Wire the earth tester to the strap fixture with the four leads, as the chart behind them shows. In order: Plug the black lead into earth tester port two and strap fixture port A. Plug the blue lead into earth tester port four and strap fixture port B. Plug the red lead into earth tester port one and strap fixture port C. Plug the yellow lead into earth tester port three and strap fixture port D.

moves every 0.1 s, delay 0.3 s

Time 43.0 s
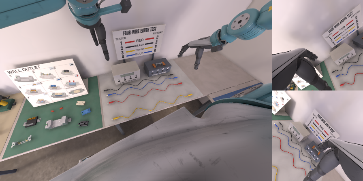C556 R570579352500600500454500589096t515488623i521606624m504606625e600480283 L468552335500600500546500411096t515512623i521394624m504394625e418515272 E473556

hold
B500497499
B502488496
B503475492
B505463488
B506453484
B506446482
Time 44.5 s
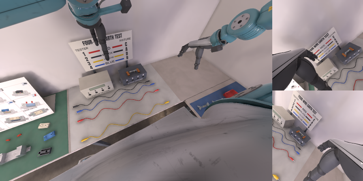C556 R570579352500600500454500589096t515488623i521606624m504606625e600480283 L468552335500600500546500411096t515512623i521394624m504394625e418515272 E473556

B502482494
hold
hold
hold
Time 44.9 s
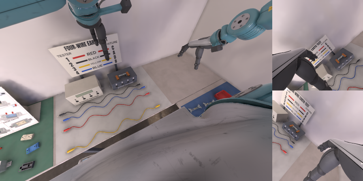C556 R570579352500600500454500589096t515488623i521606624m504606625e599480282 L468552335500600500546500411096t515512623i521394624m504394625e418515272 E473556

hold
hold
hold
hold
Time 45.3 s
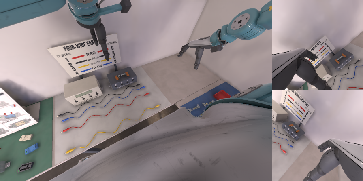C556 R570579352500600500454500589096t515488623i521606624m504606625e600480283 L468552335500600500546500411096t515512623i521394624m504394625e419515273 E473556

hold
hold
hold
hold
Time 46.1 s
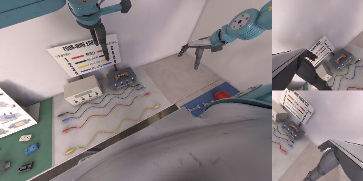C556 R570579352500600500454500589096t515488623i521606624m504606625e600480283 L468552335500600500546500411096t515512623i521394624m504394625e418516273 E473556

R499528501e499523505 L499529501e500546509
R500525500e499522503 L500525500e501540508
R500521500e498520501 L501522500e502536507
R500520499e498519500 L500520500e502534507
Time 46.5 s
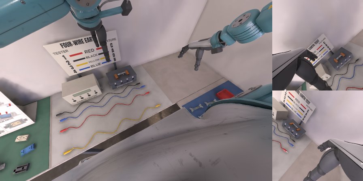C556 R571581350500600500454500589096t515488623i521606624m504606625e599480284 L468554334500600500546500411096t515512623i521394624m504394625e419525275 E473556

R500520499e498519500 L500520500e502533507
R500519500e498519500 L500519500e503534507
R500517500e497518499 L500517499e505534507
R501512500e494514496 L501512499e505527507
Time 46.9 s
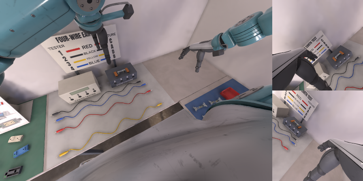C556 R572581348500600500454500589096t515488623i521606624m504606625e600480282 L469554332500600500546500411096t515512623i521394624m504394625e421531276 E473556

L501504499e503513504
R500500499
hold
hold
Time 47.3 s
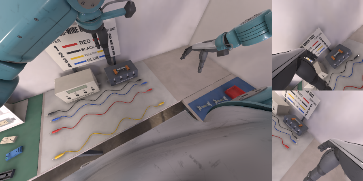C556 R573578346500600500454500589096t515488623i521606624m504606625e599478279 L471552329500600500546500411096t515512623i521394624m504394625e423535276 E473556

hold
E504500
E524500
R500500500 E553500
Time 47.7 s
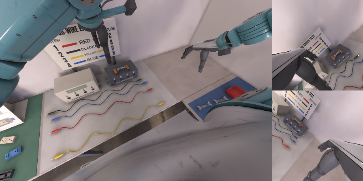C556 R573578346500600500454500589096t515488623i521606624m504606625e599478279 L471552329500600500546500411096t515512623i521394624m504394625e423535276 E473556

E580500
E590500
E578500
E550500
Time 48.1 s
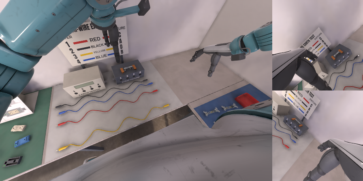C556 R592578332500600500471500596096t515488623i521606624m504606625e606478261 L489552333500600500529500404096t515512623i521394624m504394625e433535290 E483556

hold
hold
hold
hold
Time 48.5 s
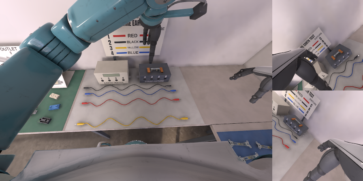C556 R615578304500600500497500600096t515488623i521606624m504606625e609478232 L516552333500600500503500400096t515512623i521394624m504394625e450535306 E499556

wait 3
R500501501
R500502504502499499500
R501503508504497498500
R501505512505496497500
R502507515506496497500
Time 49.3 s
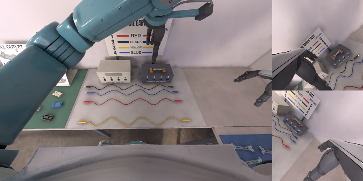C556 R616579303500600500498500600096t515488623i521606624m504606625e610479231 L517552333500600500502500400096t515512623i521394624m504394625e451535306 E499556

R501508518507495496500
R500509521508495495500e525528499
R499511524508495494500e528534499
R498512525508495493500e528540501
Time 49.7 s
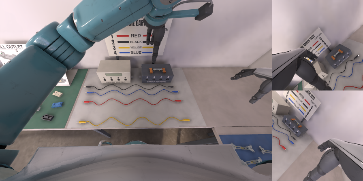C556 R617581309504600508492492599096t515488623i521606624m504606625e617486230 L517552333500600500502500400096t515512623i521394624m504394625e451535306 E499556

R497513526508495492500e526544503
R494514527507495491500e524548505
R491515527506495491500e521553509
R487515527504494491500e518555511
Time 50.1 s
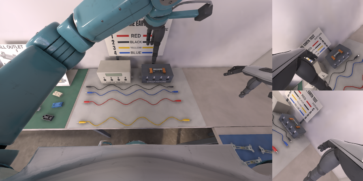C556 R616586320512597520484482597096t515488623i521606624m504606625e629502231 L517552333500600500502500400096t515512623i521394624m504394625e451535307 E499556

R483514526502494492500e513556516
R479514524500493492500e508556518
R475514521499492492500
R471514519498491493500
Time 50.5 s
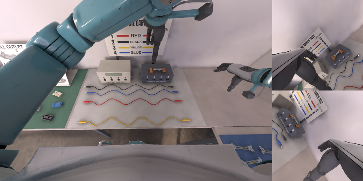C556 R612592331522593528473478594096t515488623i521606624m504606625e636524236 L517552333500600500502500400096t515512623i521394624m504394625e451535306 E499556

R468511518497490493500
R465509515496488494500
R464508512495487495500
R465506510495487495500e484533525
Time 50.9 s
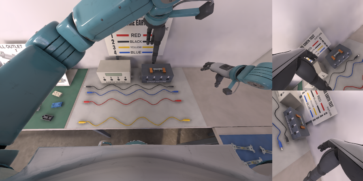C556 R601597340528591529461483590096t515488623i521606624m504606625e636547245 L517551333500600500502500400096t515512623i521394624m504394625e451534306 E499556

R466503508496487496500e482531523
R468501505496487497500e482527520
R471501504497488497500e484522517
R476500503498490498500e485517515
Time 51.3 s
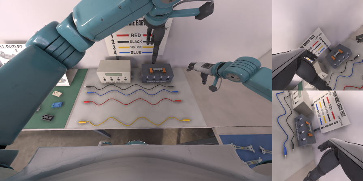C556 R586600345530591528443493582096t515488623i521606624m504606625e629563256 L517552333500600500502500400096t515512623i521394624m504394625e451535306 E499556

R481500502498492498500e489512511
R487499501499494499500e492508508
R493499500e495505504
R498500500500499500500
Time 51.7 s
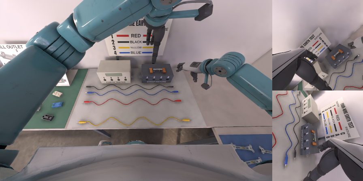C556 R575601347529591529431499572096t515488623i521606624m504606625e623571263 L517552333500600500502500400096t515512623i521394624m504394625e451535306 E499556

hold
hold
hold
Li499500500m500508500
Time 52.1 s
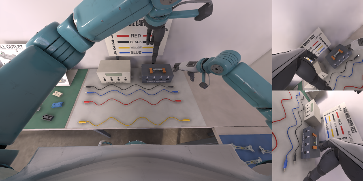C556 R572600347528591530427500569096t515488623i521606624m504606625e621572264 L517552333500600500502500400096t515512623i521394624m504394625e451535306 E499556

Li497500500m500530494
Li495500500m501553474
Li495500500m502551453
Lm501529457
Lm501509476
Lm501501492
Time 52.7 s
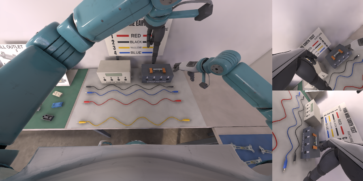C556 R572600347528591530428500569096t515488623i521606624m504606625e621572264 L517552333500600500502500400080t515512623i517395624m505439609e451535306 E499556

hold
hold
Ri499500500m500493500
Ri497500500m500467494
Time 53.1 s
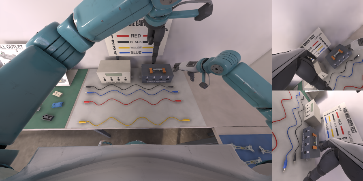C556 R572600347528591530428500569096t515488623i521606624m504606625e621572264 L517552333500600500502500400072t515512623i515395624m506456575e451535306 E499556

Ri495500500m501445473
Ri495500500m502450457
Rm502473461
Rm501492478
Rm500498492
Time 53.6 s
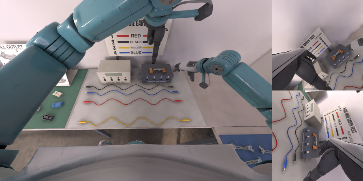C556 R572600347528591530428500569079t515488623i517605624m505560609e621572264 L517552333500600500502500400072t515512623i515395624m506456574e451535306 E499556

Rm500499494
hold
hold
hold
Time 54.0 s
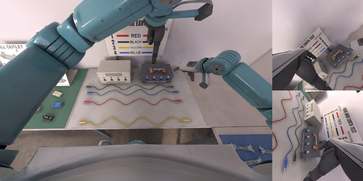C556 R572600347528591530428500569072t515488623i515605624m506544578e621572264 L517552333500600500502500400072t515512623i515395624m506456574e451535306 E499556

hold
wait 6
R500505501t500504501i500490502 L493504502500500502500t500496501i500510502e492497501
R500511503t500510501i500485501 L486509503500500503500t500490501i500515501e484493501
R499513504t500511501i500484497 L478514505500500503500t500489501i500516497e474492501
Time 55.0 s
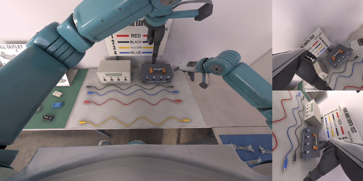C556 R572600347528591530428500569072t515488623i515605624m506544574e621572264 L517552333500600500502500400072t515512623i515395624m506456574e451535306 E499556

R499512504t500511500i500488491 L472518506500500504500t500489500i500512491e468492501
R500514503t500511495i501489483 L464524508500500504500t500489495i501512483e460490499
R501513504t500512488i501490486 L460527510500500504500t500488488i501510487e457488496
R500512504t500512483i500496492 L458528510499500504500t500488483i501510492e456491493
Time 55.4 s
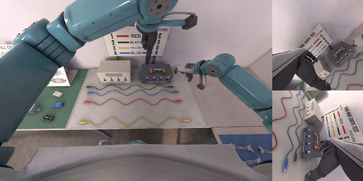C556 R572605349528591530428500569050t515500624i515586621m506544574e620574264 L508558335495600500501500400050t515500624i515414621m506456574e441532307 E499556

R500513503t500509487i500497498 L457530509499500504500t500491487i501510498e461504493
R500513503t500504498i501495499 L458530509500500503500t501489493i501506499e463513492
R500513503t500510502i502486496m500500498 L459531510500500504500t501489498i500504500e466516491
R500512504t500502498i500499500m500500501 L459530510500500504500t500494498i501507497m500501499e468514489
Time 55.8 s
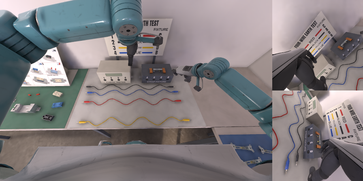C556 R572611350528591530428500569030t516515609i516577608m506544574e619576263 L490570339489599500501500400028t516485609i517428608m506456574e423530305 E499556

R501513503t500500496m500500501 L459531509500500504500t500502499i500501500m500501500
R500513504 L459532509500500504500t500501500
R500512504t501501498i500501500 L459531509500500504500t501498500i500499501
R500512504t501501499i500501500 L459531510500500504500t501489497i502510496m500500498
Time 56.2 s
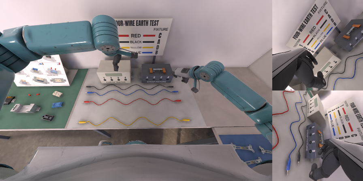C556 R572616351528591530427500569023t516520608i517572607m506543574e618578263 L473583343484599500501500400016t516477606i518435606m507457574e409536300 E499556

R500513503t500501500 L460532509500500504500t500499500i500499500m500499500
R500513503 L460532509500500504500t500500501
R501513503 L460532509500500503500m500500501
R501513503 L460532509500500503500
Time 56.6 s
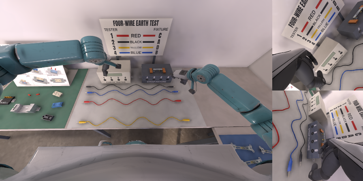C556 R572622353528591530427500569024t517520606i517574607m506544574e616580263 L455596347478598500501500400009t517471605i518438605m507457573e398543293 E499556

R500513503 L460533509500500504500
R500512504 L461533509500500504500
R500513504 L461534509501500504500
R500513503 L461534509501500504500
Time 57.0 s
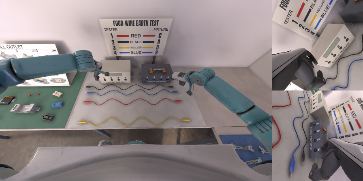C556 R572627354528591530428500569024t516520606i516574607m506544574e614582264 L438610350473596499501500400015t517474607i517432607m507457574e391548286 E499556

R500513503 L462534509500501504500e495507493
R500513503 L463535509500500504500
R500513503 L465535508500500504500
R501513502 L471532506500500504500
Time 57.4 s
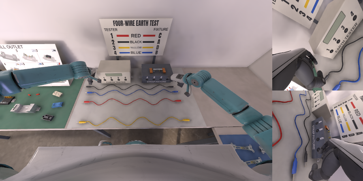C556 R572633356528591530428500569024t516520606i516574607m506544574e612584264 L421625354468595499501500400015t517474607i517432607m507457574e387552282 E499556

R500512502 L479525504501500503500
R500511501 L489517503501500503500
R500508501 L495510502501500504500
R500505500499500500500
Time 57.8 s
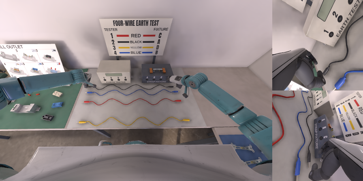C556 R572638357528591530428500569024t516520606i516574607m506544574e611586264 L408638357463593499501500400015t517474607i517432607m507457574e388557281 E499556

R500502500 L500501500
hold
hold
R500509504501501500500
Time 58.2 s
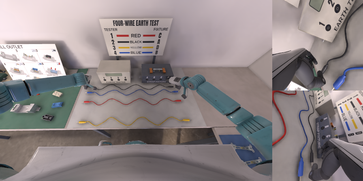C556 R572641357528591529428500569024t516520606i516574607m506544574e610587264 L407641357459591500501500400015t517474607i517432607m507457574e389559282 E499556

R500517506501502500500
R500518504
R500513501500502500500t500501500i500498500
R498509497500508500500t500503499i500496499m500500499
R497504494500515500500t500501500i500498500m501500500
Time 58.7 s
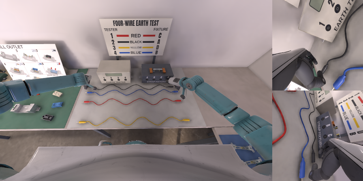C556 R572645359529591529429500570024t516520606i516574607m506544574e607589265 L407641357459591500501500400015t517474607i517432607m507457574e389559282 E499556

R497502492500518500500t501503500i500497500m500500499
R498500492501519500500t501507498i501493498m500500497
R498500492500519500500t501513496i502487495
R498500493500519499500t501514496i502487495m500500497
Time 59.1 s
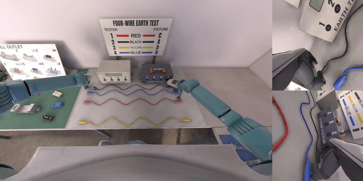C556 R572648357532591524440500580021t516522606i517572607m507544574e602594263 L407641357459591500501500400015t517474607i517432607m507457574e389559282 E499556

R498500494500519499500t500496502i499505503m500500502
R497500493500519500500i498510505m500500502
R498500493500519500500t500490503i498510504m500500502
R498500494500519499500t500496501i499504501m500500502
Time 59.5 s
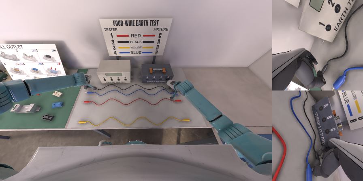C556 R571648353538591515464500593003t517534603i519560603m506544571e595600260 L407641357459591500501500400015t517474607i517432607m507457574e389559282 E499556

R499501496500517499500
R499501498500514500500
R499499501500508500500
R500498504i500499500
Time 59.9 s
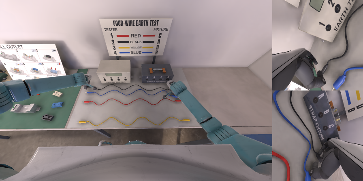C556 R571648350541591504491500600018t517524606i517571608m506543574e586603260 L407641357459591500501500400015t517474607i517432607m507457574e389559282 E499556

hold
Ri500499500
hold
hold
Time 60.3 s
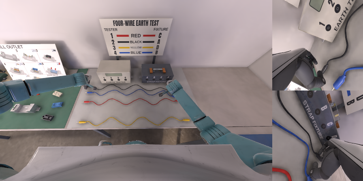C556 R570648351541591500501500600018t517524606i517570608m506543574e584604262 L407641357459591500501500400015t517474607i517432607m507457574e389559282 E499556

R502500505500492500500 L500509499499501500500
R504501508500485500500t500503500i500497500 L499517499
R503503506500489500500t501505500i501495500 L499518500
R501504502i501495500 L501514500t500497500i500502501
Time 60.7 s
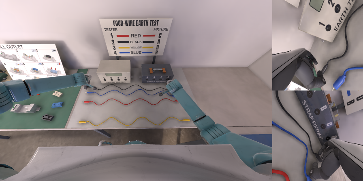C556 R571648352541591502497500600017t517524606i517569608m506543574e585603262 L407642357459591500500500400015t517474607i517432607m507457574e390560282 E499556

R499503500499499500500i501495500 L500510500t500495500i500505501
Rt500502500i500495500 L500507500i500505500
Ri500495500 L500504499t501497500i501505500
R500503499500500500500t500502500i500496501 Li501505500
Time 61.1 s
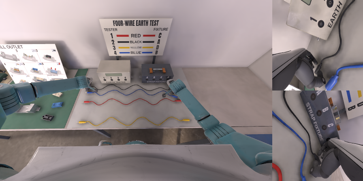C556 R571648354541591506487500599010t518529606i518565607m506543574e588602262 L407648357459591500500500400011t517471607i517434608m507457574e392563282 E499556

Rt500503500i500496501 L500504498
Rt500504500i500496500 Lt500498500i500504501
Rt500504500i500495500 Li500504501
R500503498t500501500i500495500 Lt500497500i500504501
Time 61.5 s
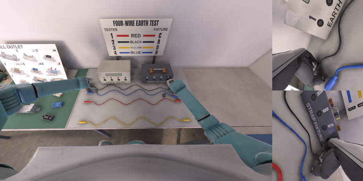C556 R571648354541591506486499599005t517531606i518560608m506543574e588602262 L406648358459591500500500400006t517468606i518439607m507457574e392563282 E499556

R500500498t500501499i500498499 Lt500497500i500505500
R501497498t501505497i501496497m500500497 Lt500500499i500501499
R500493499t502509495i502493495 L500501498t501496498i501504498m500500498
R500491500t501506497i501495497m500500497 L500497498t501493496i501507496m500500497
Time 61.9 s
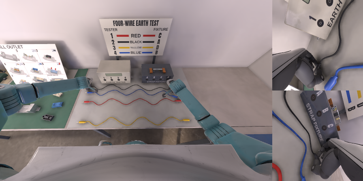C556 R571648354541591506486500599003t517533607i518557608m506543574e588602262 L406648358459591500500500400002t517466607i518441608m507457574e392563282 E499556

R500494501t500502499i500497499m500500497 L500492499t501492496i501508496m500500497
R500497501m500500497 L500490500t501494498i501506498m500500497e498493502
Rm500500497 L500494500t501497499i501504499m500500497
Rm500500497 Lm500500497
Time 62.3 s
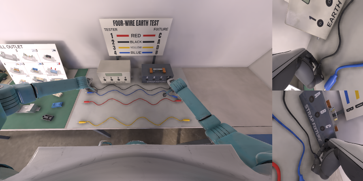C556 R571645353541591506487500599001t518534606i519557607m506544571e589602262 L407647357459591500500500400001t518465606i518442607m507457571e391562282 E499556

Rt500504498i501495498m500500497 L500500500t500497498m500500497
Lm500500497
R500499500m500500497 L500499500500501500500
R499492500500496500500 L501492500500504500500t500496499i500505498m500500497
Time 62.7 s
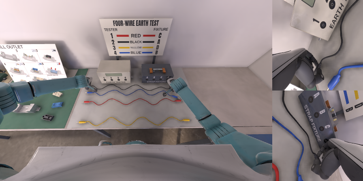C556 R571645353541591506487500599001t518534606i518557608m507544567e588602262 L407645357459591500500500400001t518466606i519442608m507457568e391561282 E499556

R498485500499491500500 L502485499499509501500
R495481499499487499500m500501498 L505481498499514501500
R491480499499484499500 L509480496499516500500t500495498m500499499
R486482500499483499500 L513482495498517500500
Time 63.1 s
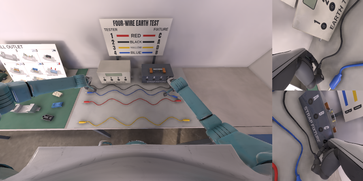C556 R571642353540591508481500598001t518534606i519557608m507544564e591601262 L407642357459591502494499400001t518466606i518443608m507456564e389559281 E499556

R482485500498483499500 L517485494498518501500
R479489500498483499500 L520489494498518501500
R478492500499483499500 L520492494498518500500e496490499
R476494500499483499500 L522494494499518500500e498490501
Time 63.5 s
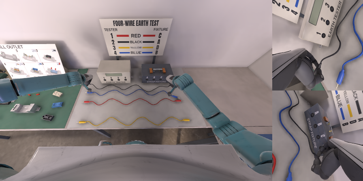C556 R565634354539591516458503591002t518534606i519557608m507545562e595598264 L412634356459591510469497405002t518466606i518443608m507456563e384554278 E499556

R476495500499483499500 L523495494499518501500
R476496500499483500500 L523496495498518501500
R476498499498483500500 L523498496498518500500
R476499499498483499500 L524499497498518500500
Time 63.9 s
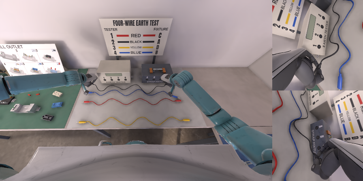C556 R555631354536590524436505577002t518534606i519557608m507545562e596595267 L422631353462591519445495417002t517466606i518443608m507456563e383550278 E499556

R475499500499483499500 L524500497498518501500
R475500500499483500500 L524499498499518501500
R476501500499483500500 L524501498498518500500
R477501500499483499500 L524502499498518500500
